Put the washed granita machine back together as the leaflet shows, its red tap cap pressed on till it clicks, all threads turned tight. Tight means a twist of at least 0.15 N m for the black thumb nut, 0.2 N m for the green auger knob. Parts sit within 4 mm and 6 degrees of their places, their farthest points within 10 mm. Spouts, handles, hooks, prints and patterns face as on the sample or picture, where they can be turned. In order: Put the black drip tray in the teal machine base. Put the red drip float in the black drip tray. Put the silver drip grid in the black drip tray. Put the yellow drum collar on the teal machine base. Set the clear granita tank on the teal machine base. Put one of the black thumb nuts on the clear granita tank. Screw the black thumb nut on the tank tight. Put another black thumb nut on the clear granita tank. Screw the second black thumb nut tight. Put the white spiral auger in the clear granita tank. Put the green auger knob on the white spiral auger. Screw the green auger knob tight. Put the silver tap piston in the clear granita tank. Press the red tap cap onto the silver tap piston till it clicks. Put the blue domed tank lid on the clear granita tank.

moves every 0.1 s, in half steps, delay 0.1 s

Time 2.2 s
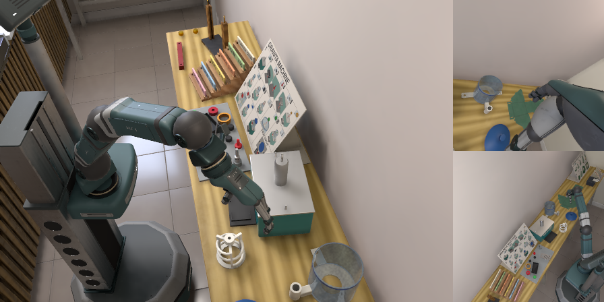C548 R496691372499600499580500440096t515488623i521606624m504606625e408678435

hold
R500496500
R500488500e500488500
R500478500e498476501
R500466500e498462501
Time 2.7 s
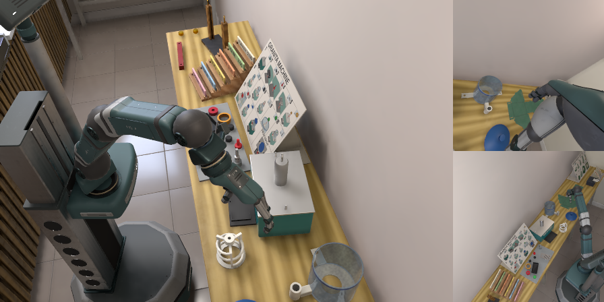C548 R496689372499600499580500440096t515488623i521606624m504606625e408677435

R500458500e500458500
R500448500e505458496
R500446500e507462495
R500452500e503460497
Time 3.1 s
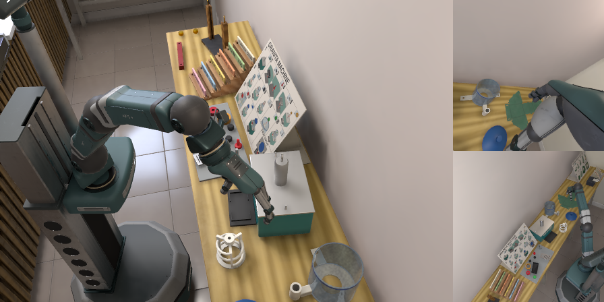C548 R496678372499600499580500440096t515488623i521606624m504606625e409667434

R500456500e500458500
R500456500e500458500
R500456500e502458499
R500460500e500456500
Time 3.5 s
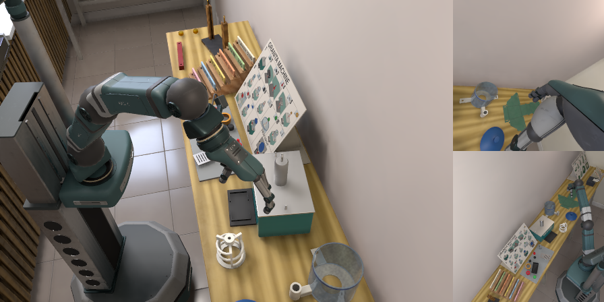C548 R496669372499600499580500440096t515488623i521606624m504606625e409659434

R500458500e500456500
R500456500e500456500
R500458500e498456501
R500458500e498456501
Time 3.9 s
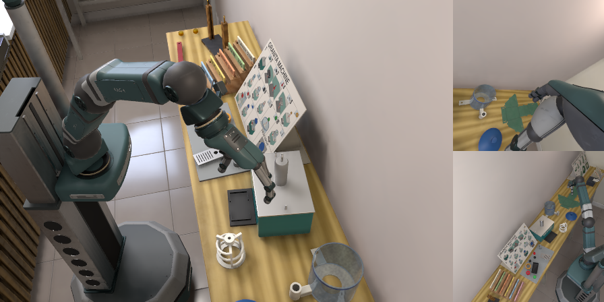C548 R496661372499600499580500440096t515488623i521606624m504606625e409652434

R500458500e500456500
R500456500e500456500
R500456500e500456500
R500456500e500456500
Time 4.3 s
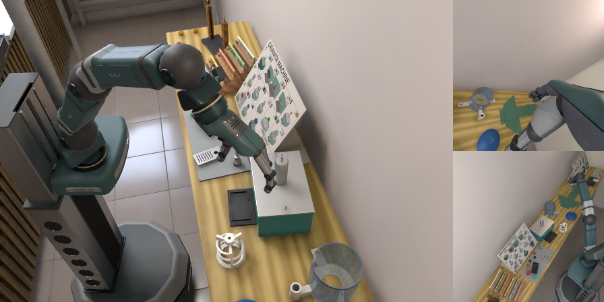C548 R496651372499600499580500440096t515488623i521606624m504606625e409640434

R500456500e500456500
R500458500e500456500
R500462500e496454502
R500472500e492452506
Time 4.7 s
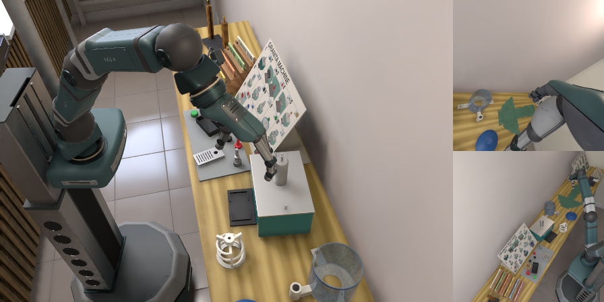C548 R496643372499600499580500440096t515488623i521606624m504606625e409634434

R500484500e493468505
hold
hold
hold
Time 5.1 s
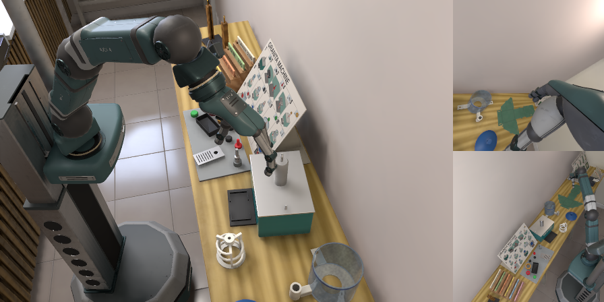C548 R496641372499600499580500440096t515488623i521606624m504606625e408627435

hold
hold
B500500503
B500500508
B500500515
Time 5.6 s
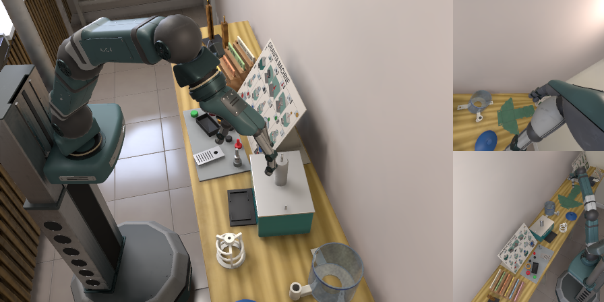C548 R497640373499600499581500441096t515488623i521606624m504606625e408627436

B500500521
B500500527
B500500533
R501500502 B500500540
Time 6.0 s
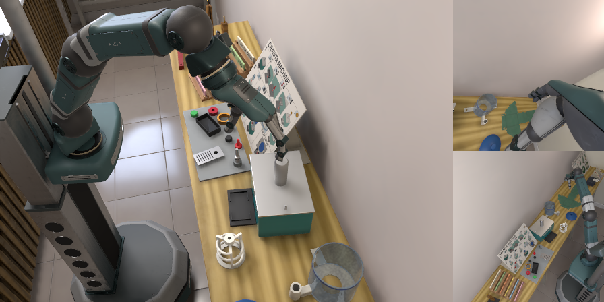C548 R502640382499600499584500446096t515488623i521606624m504606625e409627438

B500500546
B500500551
B500500555
R500498500 B500500560
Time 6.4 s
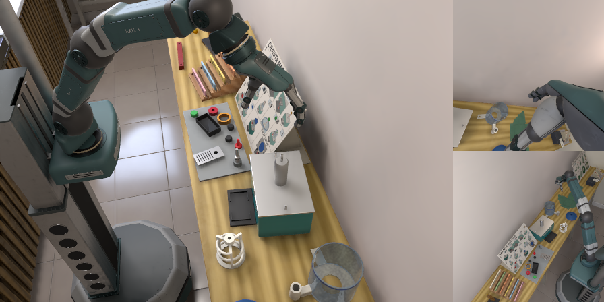C548 R514640406500600499592500460096t515488623i521606624m504606625e413627448

B500500565
B500500570
R499500503 B500500574
B500500578
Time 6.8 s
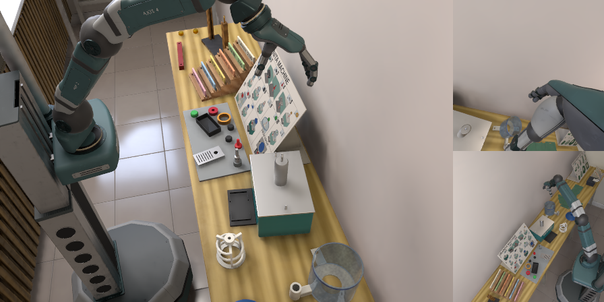C548 R522640438500600499598500479096t515488623i521606624m504606625e415627459

B500500580
B500500582
B500500585
B500500587
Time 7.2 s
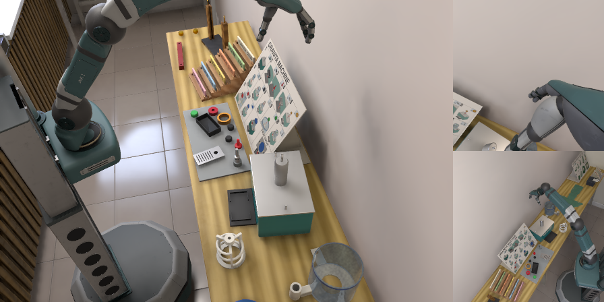C548 R524640473500600499600500499096t515488623i521606624m504606625e415627470

B500500589
B500500590
R501500502 B500500590
B500500589
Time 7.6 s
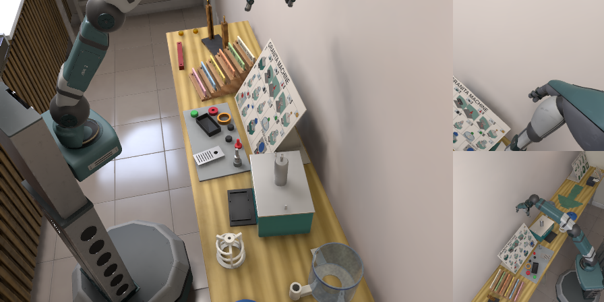C548 R516640515500600499597500524096t515488623i521606624m504606625e412627485

B500500590
B500500589
B500500587
B500500585
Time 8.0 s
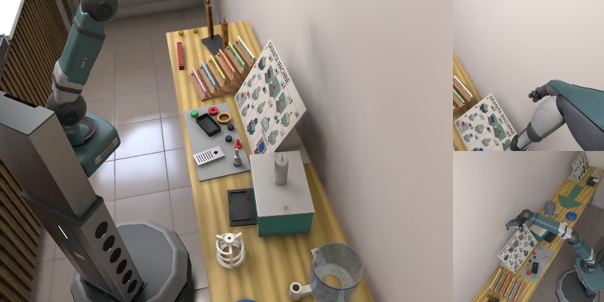C548 R495640559500600499586500551096t515488623i521606624m504606625e403627502

B500500583
B500500581
B500500578
B500500574
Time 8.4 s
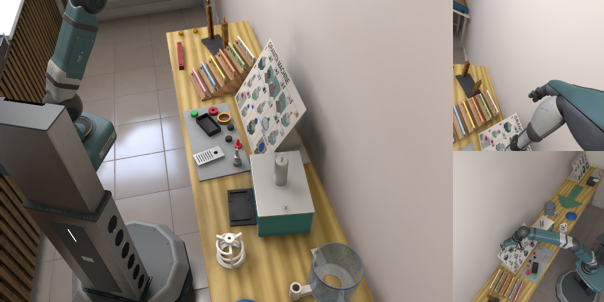C548 R472640586501600499574500568096t515488623i521606624m504606625e395627509

B500500570
B500500565
R499498498 B500500560
B500500556
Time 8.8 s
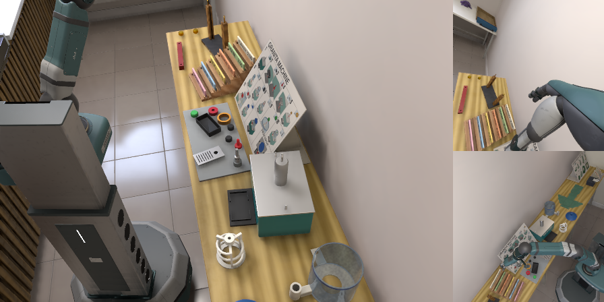C548 R446640606501600499559500581096t515488623i521606624m504606625e385627516

R502500499 B500500551
B500500545
B500500539
B500500533
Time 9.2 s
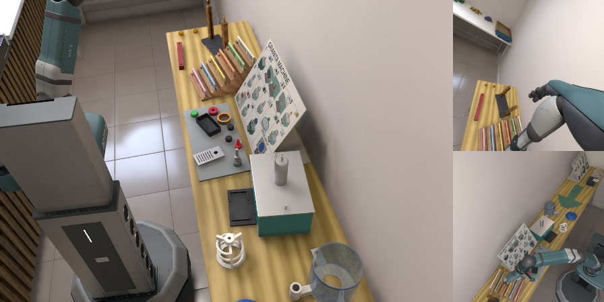C548 R425640618501600500547500588096t515488623i521606624m504606625e377627520

B500500527
R500500500 B500500521
R502500499 B500500515
B500500508
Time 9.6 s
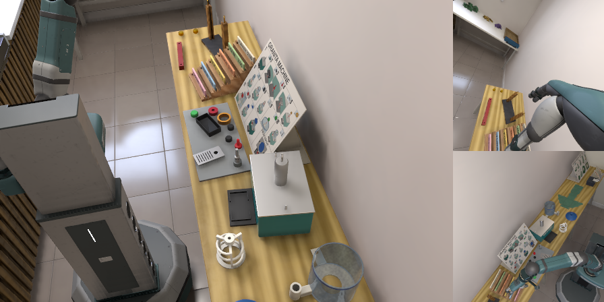C548 R413640623501600500540500592096t515488623i521606624m504606625e372627522

R502500499 B498500503
B490500500
B478500499
B466500499
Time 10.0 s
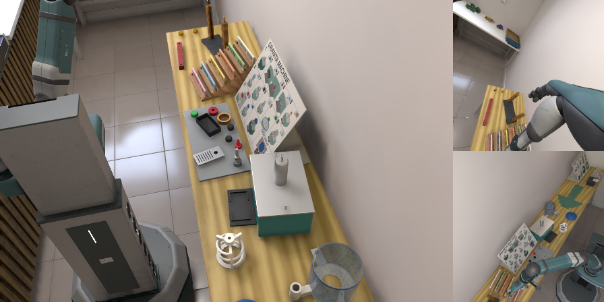C548 R413641621501600499539500592096t515488623i521606624m504606625e372627521

B455500500
B446500501
B439500501
B434500500
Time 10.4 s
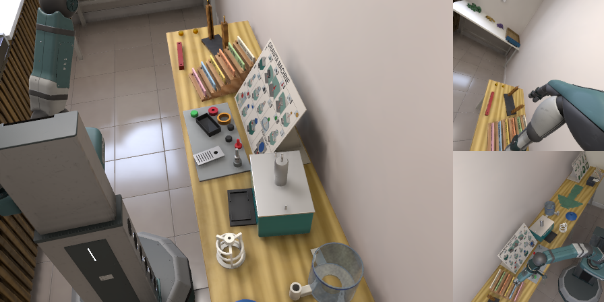C548 R417641599501600499539500592096t515488623i521606624m504606625e377627498

B431500500
B431500500
B434500501
B439500501
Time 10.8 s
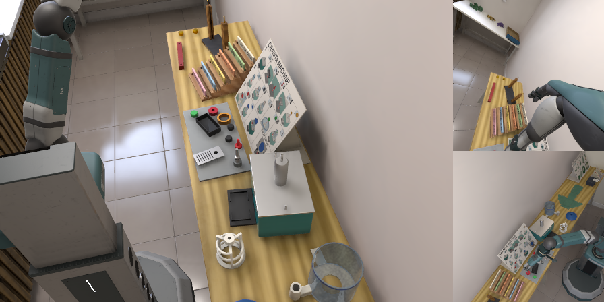C548 R422640574501600500539500592096t515488623i521606624m504606625e381627476

B446500501
B454500500
B465500500
B477500500
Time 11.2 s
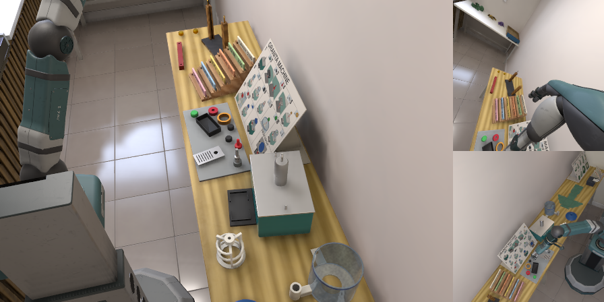C548 R427640552501600500539500592096t515488623i521606624m504606625e385627454

hold
B498500493
B501500481
R502500499 B500500464
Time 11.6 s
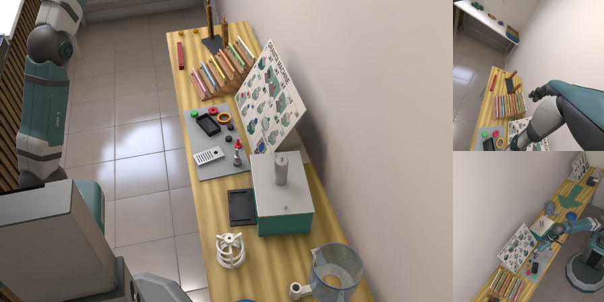C548 R429641549501600500540500592096t515488623i521606624m504606625e387627448

B500500450
R504500498 B500500439
R503500501 B500500431
B500500426
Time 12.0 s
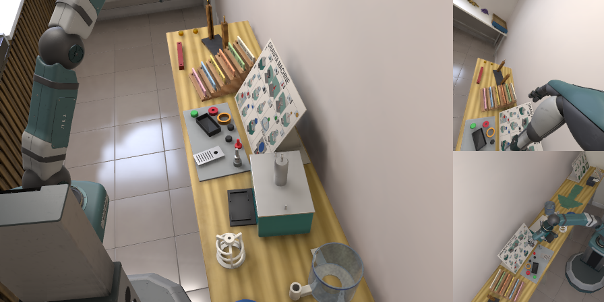C548 R452640538501600499553500585096t515488623i521606624m504606625e394627445

B500500424
B500500425
B500500430
B500500437
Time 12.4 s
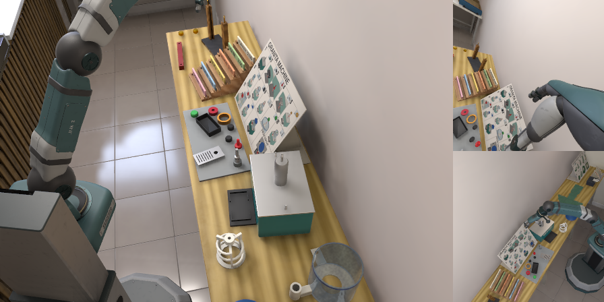C548 R482640517501600499570500571096t515488623i521606624m504606625e406627439

B500500448
B500500462
R498500501 B500500477
hold
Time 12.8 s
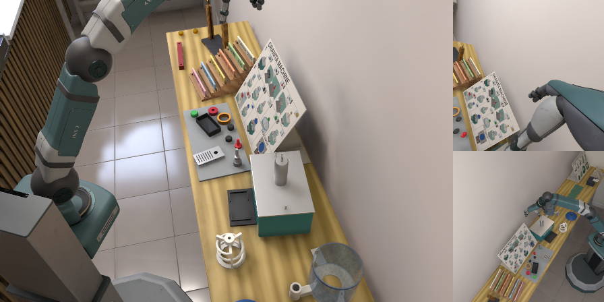C548 R498640500501600499579500561096t515488623i521606624m504606625e413627433

R496500502
R498500501
hold
hold
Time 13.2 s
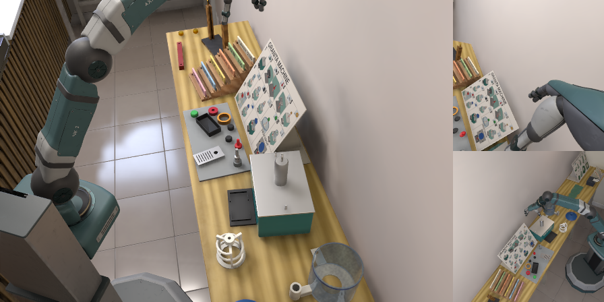C548 R499640500501600499580500560096t515488623i521606624m504606625e413627432

hold
hold
Ri501500500
Ri502500500m501500500
Rm502500500
hold
Ri501500500
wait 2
R498496501500498500500t500502501i500497501m500498500
R495494504496494500500t500499500m501500500
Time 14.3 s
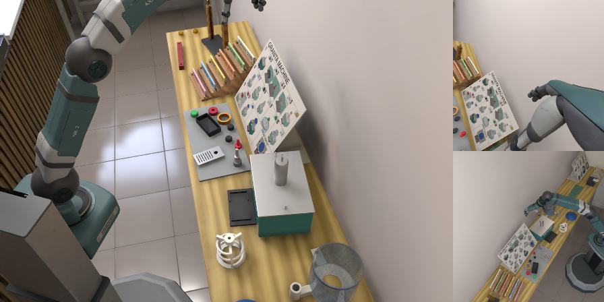C548 R499640500501600499580500560096t515488623i524605624m506606625e413627432

R487510514488478497500i500501500
R478532525478462494500t500499500m500501500
R468554533471450493500
R464572537468444492500
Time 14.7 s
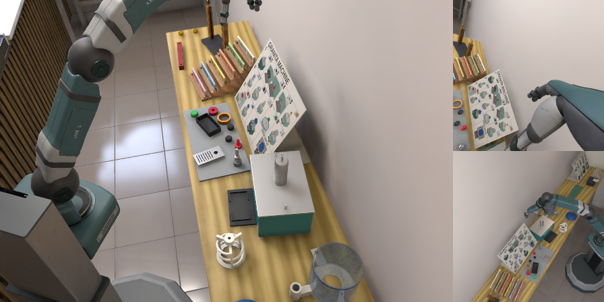C548 R496643502504600491570504571096t515488623i524605625m507606625e414628434

R464582537468442492500
R463586535470440491500
R460588534471440493500
R460590534473440492500
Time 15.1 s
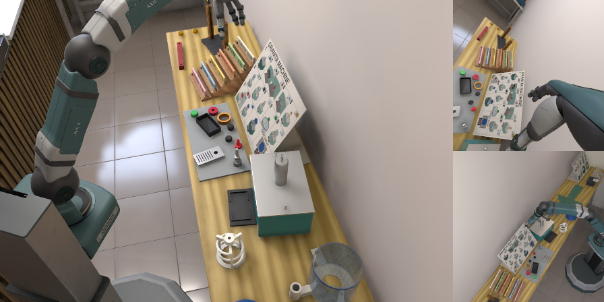C548 R489661509520594472532521592096t515488623i524606624m506606625e410628438

R460592534473440492500
R461594532473438494500t500507501i500492501m500494500
R461596532475438493500t500513501i500486501m500488500
R461596532477438492500t500513501i500486501m500488500
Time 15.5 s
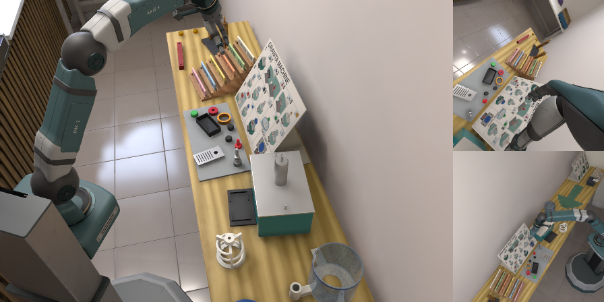C548 R482680515539586467492539592096t515490623i524601625m506603625e408629442

R461596530478438494500t500511501i500489500m500488500
R461598530478438494500i500489500m500488500
R462600529479438496500i500489500m500488500
R462600527479438496500t500501498i500489500m500488500
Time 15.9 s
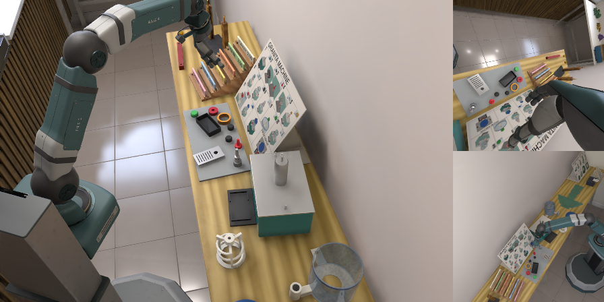C548 R476697521554580474461552576070t515504627i524587626m506590625e407631445

R463602526481438497500t500506499i500488500m500488500
R463602526481438497500t500509500i500488500m500488500
R465602526482438499500t500510500i500487500m500488500
R467602525482438499500t500511500i500494500m500488500
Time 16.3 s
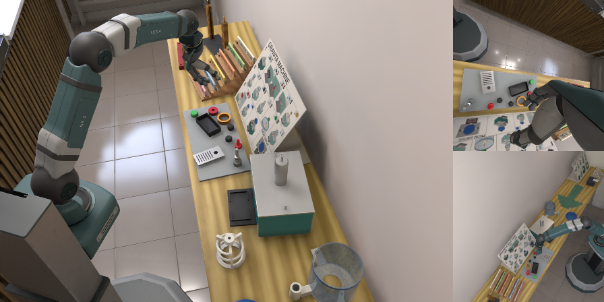C548 R469718527564576489435562544050t515509625i524573626m506575625e408636452

R469602524485438500500t500510500i500494500m500495500
R469604524485438500500t500511500m500495500
R471604523487440501500t500512500
R471604523487442501500t500504499i500496499m500496499
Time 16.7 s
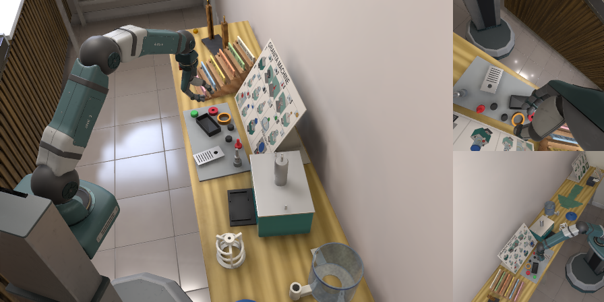C548 R462740533565576510424565504029t515521625i524564626m506565626e409644461

R473606523488446503500t501515496i499492497m500492497
R474604522488448503500t500505499i500498499m500498499
R479592518491458504500t501514496i499495498m500495498
R486574513494470502500t501518494i499493498m500493497
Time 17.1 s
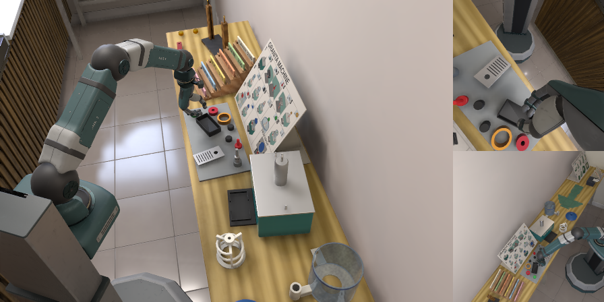C548 R456764539554579529429561465011t516533623i523559624m506559624e411660472

R492550508498482501500t500498501i500502501m500502501
R497530503t499491503i501507502m500506502
R498512501500498500500m500508503
Ri501504501
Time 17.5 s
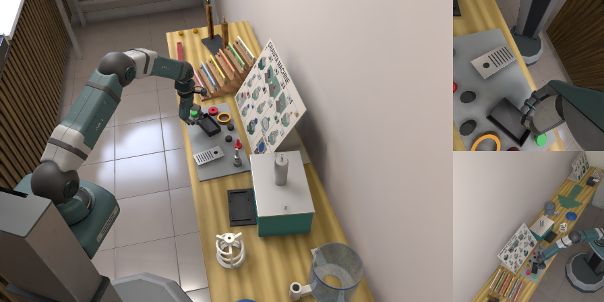C548 R454774540550580533433560456007t516537622i523559624m506559624e411664474

hold
hold
hold
R502514499500498500500
R504530498
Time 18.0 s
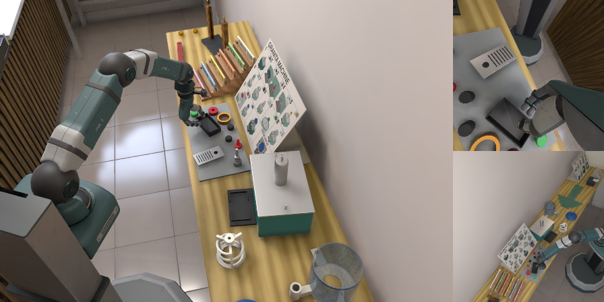C548 R454775540550580533433560456017t515531624i524563625m506562625e411665474

R504542498
R503542501
R500532500
R500520500
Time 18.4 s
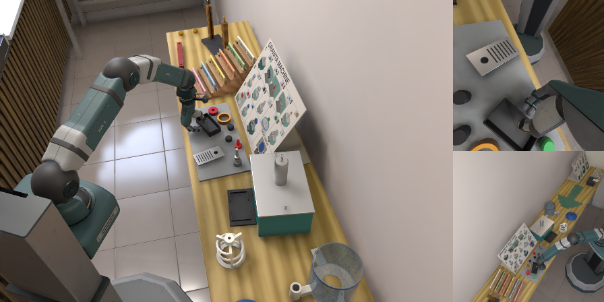C548 R455783540550580533434560455017t515531624i524563625m506562625e413671476

hold
hold
Rt500504500i500495500m500496500
hold
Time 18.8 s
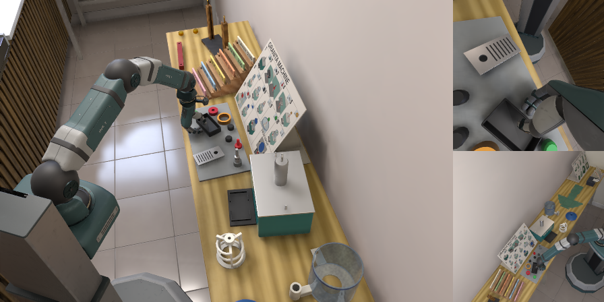C548 R455784540550580533434560456017t515531624i524563625m506562625e413671476

Ri500495500m500496500
Rt500503500i500495500m500495500
Rt500503500i500495500
Rm500495500
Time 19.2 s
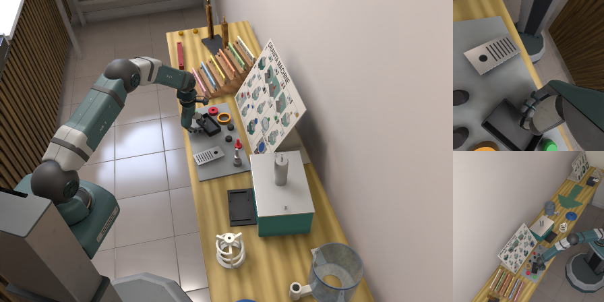C548 R455784540550580533434560456007t515535624i524557626m506557625e413671476

Rt499500500i499499500m500500499
hold
hold
R500494500t500502499i500498499m500499500
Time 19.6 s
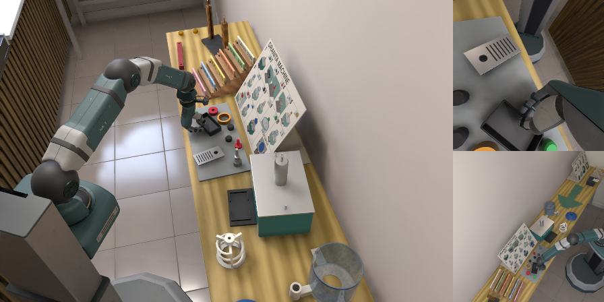C548 R455784540550580533434560456007t515534624i524556626m506556624e413671476

R500484500
R500474500t501502500
R500468500i500499500
R500472500
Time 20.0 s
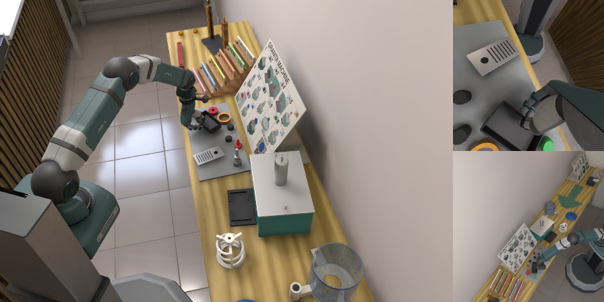C548 R455780540550580533434560455005t515535624i524554625m506555625e412669476

R500478500
R500488500
hold
hold
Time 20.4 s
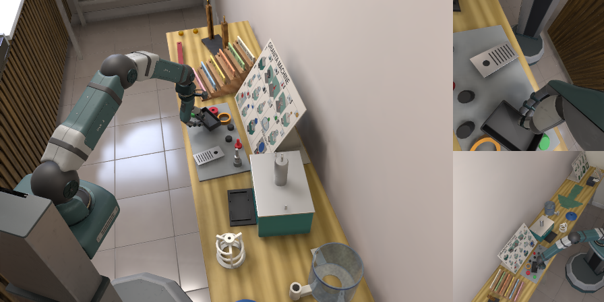C548 R455777540550580533434560455006t515535625i524555626m506556625e412666475

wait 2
R500490496
R497480488
R493472468
R488470446500502500500
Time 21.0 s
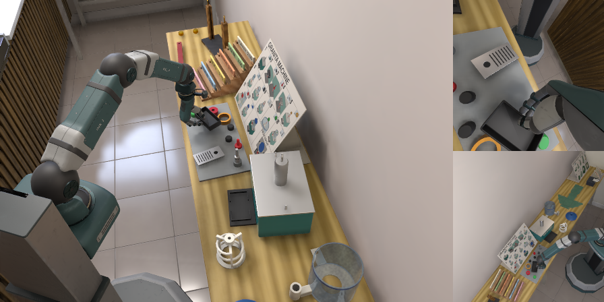C548 R454775539550580533434560455006t515535625i524555626m506556625e412664474

R488470425498504501500t500501500
R488474410
R491480397498506501500
R493484388496508502500t500502499
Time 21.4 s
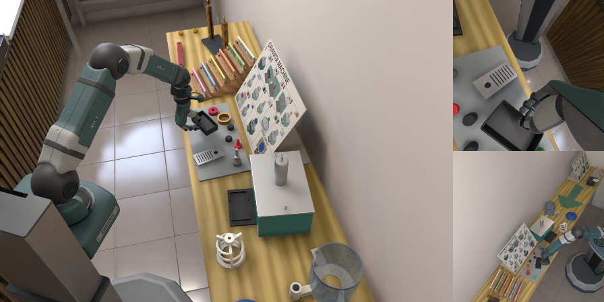C548 R452769525550580532433560456006t515534625i524555626m506555625e410651466

R501488380496512502500
R510492376496514502500
R521498371496520502500
R531500369497524503500
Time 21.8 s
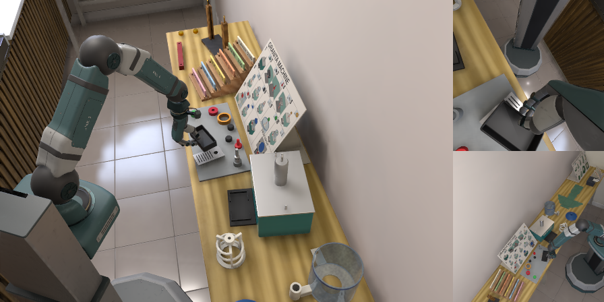C548 R452766500552581528429559461005t515535624i524555626m506555625e411639455

R542504374497526503500
R551508380497528503500
R561512387499530503500
R568516395499530503500
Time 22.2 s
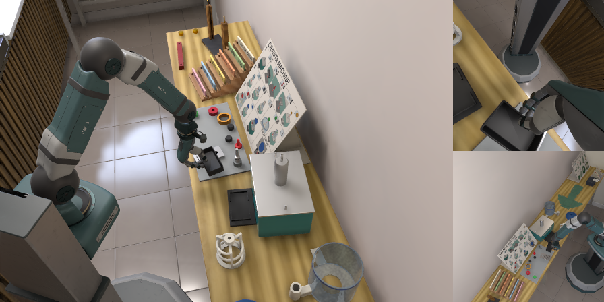C548 R462768471555582515422557475005t515535624i524555626m506555625e419635440

R575522401499530503500
R579528410499530503500
R571536426499524503500
R556538448500518500500
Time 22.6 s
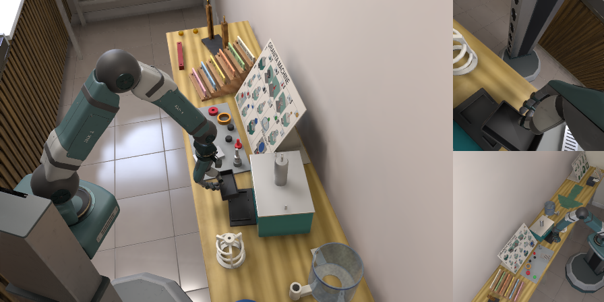C548 R476772452555583504417555489005t515535624i524555626m506555625e428638434

R534532473500510500500
R515522489
R504512498500502500500
R500504500
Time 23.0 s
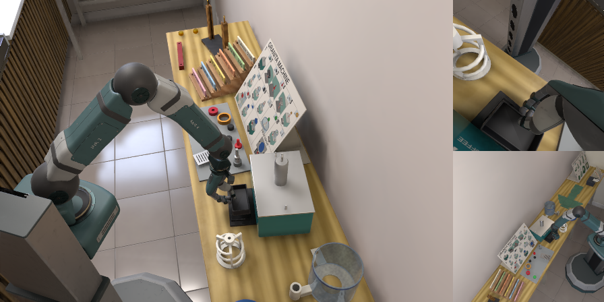C548 R484778444555584499416555496005t515535624i524555626m506555625e436644431

hold
hold
hold
R498506501
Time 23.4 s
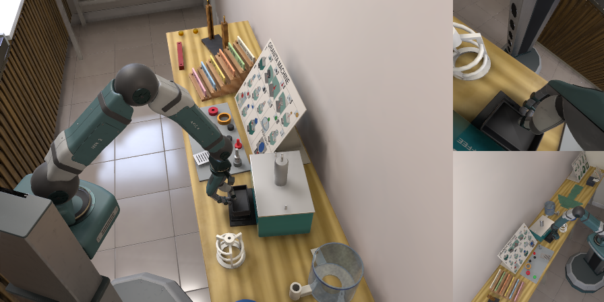C548 R484779444555584499416555497005t515535624i524555626m506555625e436644431

R497512499
R497520499500502500500
R498522501
R498518501
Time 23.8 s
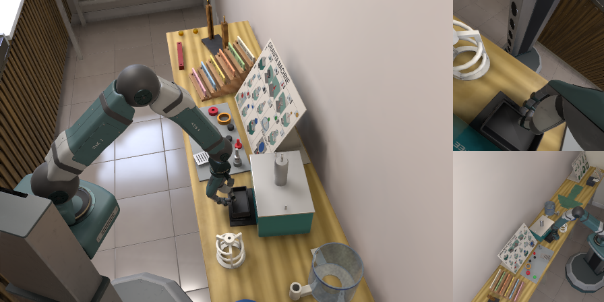C548 R483782444555584498416555497005t515535624i524555626m506555625e437647432

R500512500
hold
Rt500501500
Rt500501500
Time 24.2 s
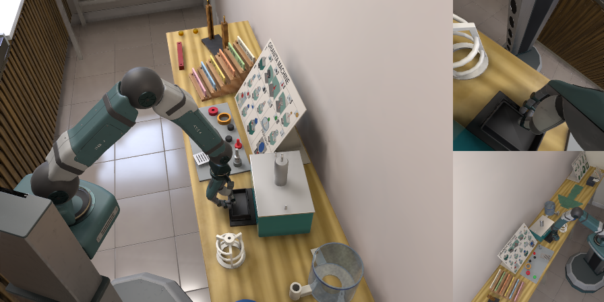C548 R483784444555584498416555497005t515535624i524555626m506555625e438648432

Rt500499500i500501500m500501500
Rt500497500i500504500m500504500
Rt500496500m500505500
Ri500505500
